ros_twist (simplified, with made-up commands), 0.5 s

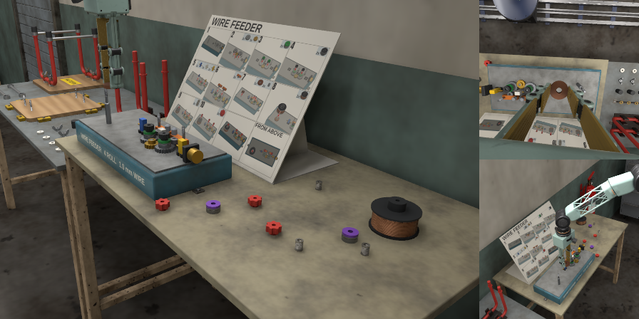R 786 519 1043, -1 -1 -100, 9 100 -2, 47. Base. Camera 309 -644 1308, 57 73 -38, 79 -61 1

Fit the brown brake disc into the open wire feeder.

twist: {linear: {x: 0.015, y: 0.139, z: -0.006}, angular: {x: 0.00, y: 0.00, z: 0.00}}
gripper: {position: 0.037}
cmd_vel: {linear: {x: 0.000, y: 0.000}, angular: {z: 0.000}}
